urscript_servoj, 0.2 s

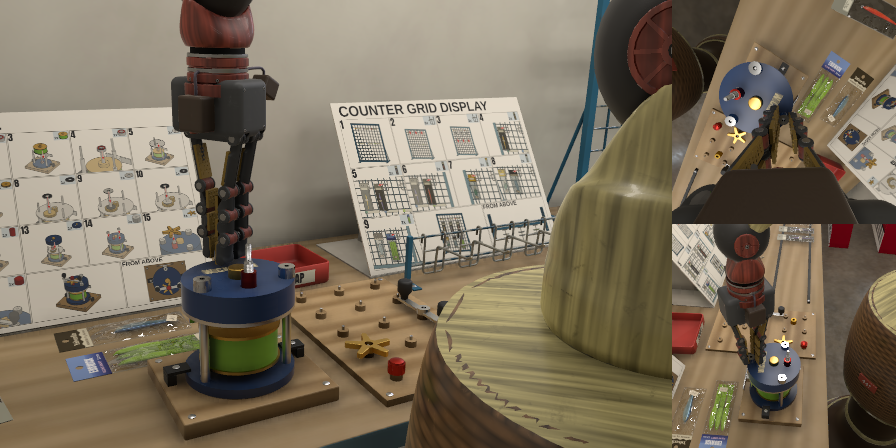R joints 19 5 34 107 1 34 -103, 469 -148 155, 0 0 -100, 99 -12 0, 15. Torso joints 269. Camera 84 472 385, 36 -89 -28, -93 -38 2
servoj([0.3319, 0.0838, 0.5877, 1.8698, 0.0095, 0.5950, -1.7944])
rq_move(227)
set_torso([0.269])

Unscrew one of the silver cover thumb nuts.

servoj([0.3274, 0.0809, 0.5896, 1.8697, -0.0032, 0.5940, -2.2943])
rq_move(238)
